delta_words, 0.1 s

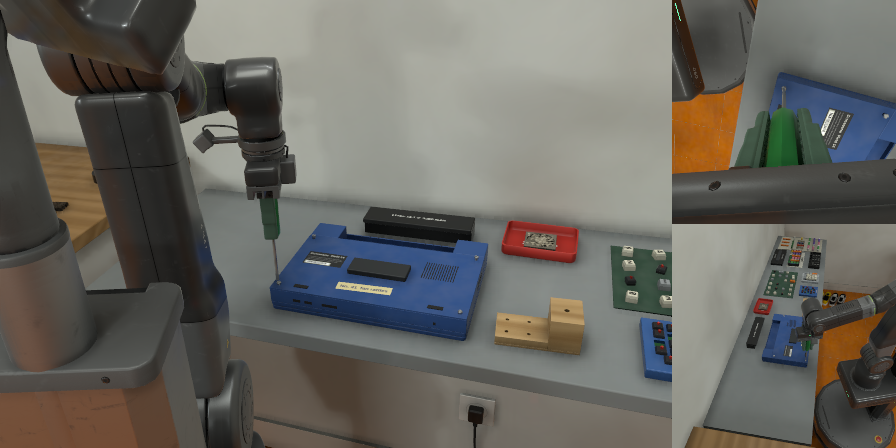R -126 467 874, 0 100 -1, -1 1 100, 24. Base. Camera 1438, -3 47 88, 100 5 0

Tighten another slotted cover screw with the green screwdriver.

R down 1 away 1 ccw 29 close 24 B500500500
